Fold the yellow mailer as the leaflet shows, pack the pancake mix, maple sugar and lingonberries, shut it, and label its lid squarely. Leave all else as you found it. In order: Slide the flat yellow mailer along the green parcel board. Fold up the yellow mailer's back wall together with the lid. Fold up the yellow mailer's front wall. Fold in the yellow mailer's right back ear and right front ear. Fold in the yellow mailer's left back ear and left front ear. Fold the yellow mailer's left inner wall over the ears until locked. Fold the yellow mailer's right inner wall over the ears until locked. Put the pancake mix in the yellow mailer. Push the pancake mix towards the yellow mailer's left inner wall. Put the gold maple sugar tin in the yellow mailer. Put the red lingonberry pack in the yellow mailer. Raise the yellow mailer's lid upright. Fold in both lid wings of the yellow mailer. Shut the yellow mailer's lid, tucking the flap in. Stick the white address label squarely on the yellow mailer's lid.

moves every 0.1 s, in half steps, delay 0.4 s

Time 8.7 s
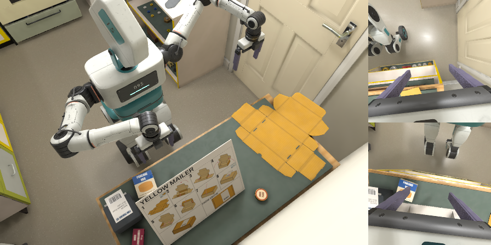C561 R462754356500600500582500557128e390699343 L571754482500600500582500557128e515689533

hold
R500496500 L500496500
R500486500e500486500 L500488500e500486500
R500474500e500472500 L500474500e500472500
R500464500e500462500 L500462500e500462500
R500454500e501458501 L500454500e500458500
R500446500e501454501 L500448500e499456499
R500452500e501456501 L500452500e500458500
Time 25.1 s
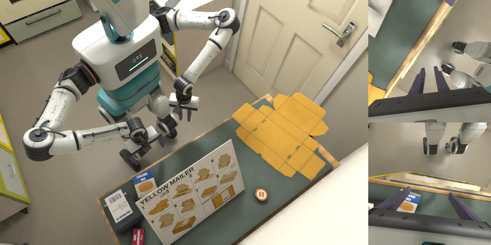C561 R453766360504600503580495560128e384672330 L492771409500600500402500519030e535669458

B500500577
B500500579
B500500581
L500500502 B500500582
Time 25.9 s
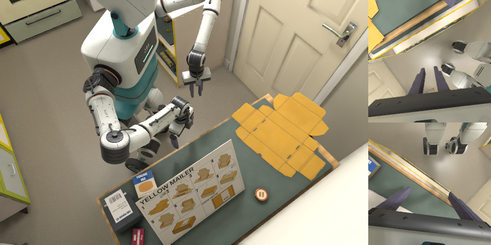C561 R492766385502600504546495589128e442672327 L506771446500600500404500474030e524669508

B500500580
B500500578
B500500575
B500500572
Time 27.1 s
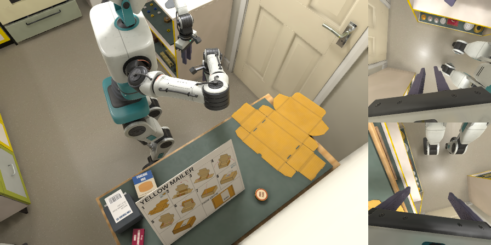C561 R521766448499600504479495598128e520672373 L493771505500600500442500418030e466669564

R500500497 B500500524
B500500518
L501500499 B500500511
hold
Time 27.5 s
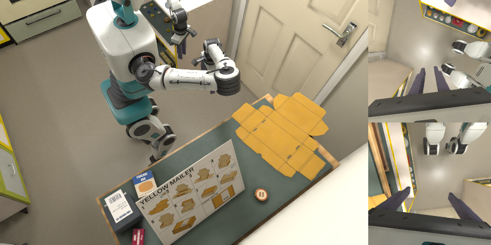C561 R521766462499600504466495594128e530672388 L486771514500600500453500412030e451669569

B504500500
B512500500
B522500500
B531500500
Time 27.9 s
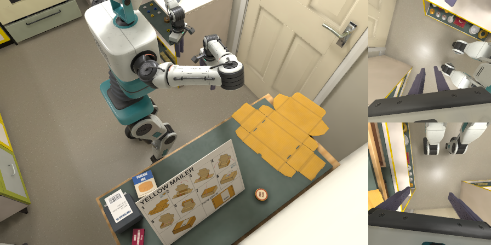C561 R521766466498600504462495592128e534672394 L483771517500600500457500409030e445669571

B538500500
L500500500 B545500500
B551500500
B557500500
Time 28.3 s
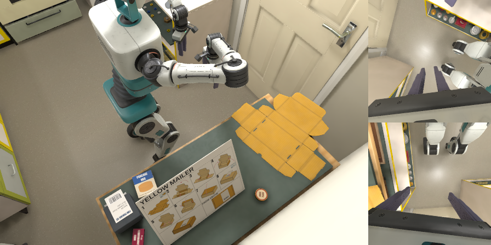C561 R526766470499600505462495592128e538672397 L489771520501600500457501410030e449669573

B562500500
B565500500
B567500500
B568500500
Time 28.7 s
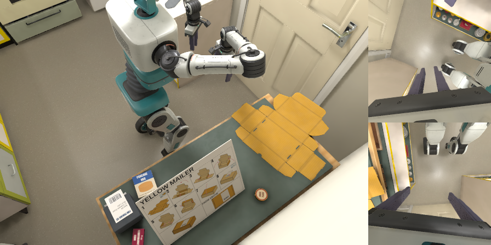C561 R544766481498600505462495592128e554672407 L506771531500600500457500410030e465669584

B569500500
B568500500
B566500500
B562500500
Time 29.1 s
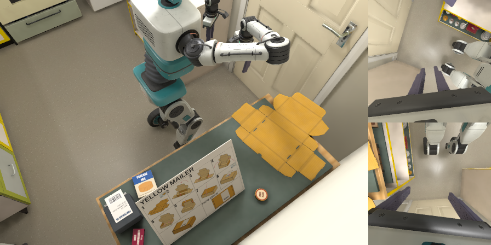C561 R568766496498600504462495592128e578672422 L531771547500600500457500410030e489669599

B557500500
B552500500
B547500500
B540500500
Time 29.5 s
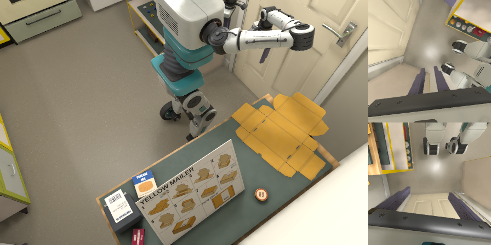C561 R593766513498600504462495592128e604672439 L556771563500600500457500410030e514669615

B531500500
B523500500
B515500500
hold
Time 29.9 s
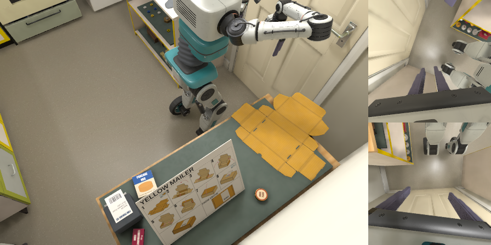C561 R612766525498600504462495592128e623672451 L575771575500600500457500410030e534669628

B501500497
B499500489
B500500480
R501500499 B500500472
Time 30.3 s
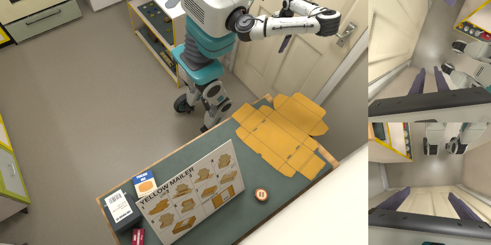C561 R620766530498600504462495592128e633672457 L582771580500600500457500410030e543669634

L501500499 B501500464
R500500497500502500500 B501500456
B500500449
B500500442
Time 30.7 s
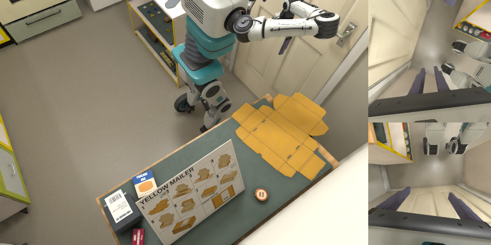C561 R620766526499600504465495594128e631672454 L584771578500600500455500411030e547669633

L500500500500502500500 B500500437
L501500498 B500500432
B500500428
B500500424
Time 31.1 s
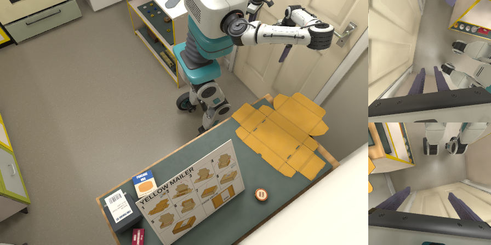C561 R619766510499600505481495598128e621672439 L592771567500600500442500419030e562669628

B500500421
B500500419
B500500419
B500500419
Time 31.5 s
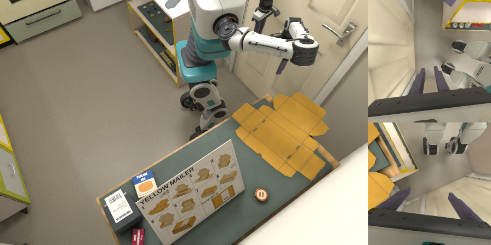C561 R616766492500600505499495600128e602672419 L599771552500600500427500432030e583669617

B500500420
B500500422
B500500425
B500500428
